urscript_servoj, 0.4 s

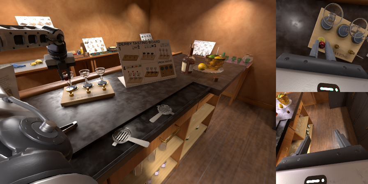R joints 112 64 -91 120 63 -64 -124, 530 -232 247, 84 12 -53, 14 -99 0, 76. L joints 38 118 -52 76 -81 73 47, 216 743 137, 5 33 -94, 99 -17 0, 20. Torso joints 484. Base. Head 48 30. Camera 101 68 383, 58 64 -50, 74 -67 0
servoj([1.9621, 1.1212, -1.5919, 2.0864, 1.0915, -1.1185, -2.1722]) # right
rq_move(78) # right
servoj([0.6703, 2.0640, -0.9087, 1.3204, -1.4088, 1.2697, 0.8241]) # left
rq_move(209) # left
set_torso([0.484])
set_base([0.000, 0.000, 0.0000])
set_head([0.8365, 0.5227])

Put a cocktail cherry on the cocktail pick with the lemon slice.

servoj([0.6783, 2.0484, -0.9435, 1.3105, -1.4126, 1.2302, 0.8128]) # left
rq_move(213) # left
set_head([0.8335, 0.5231])
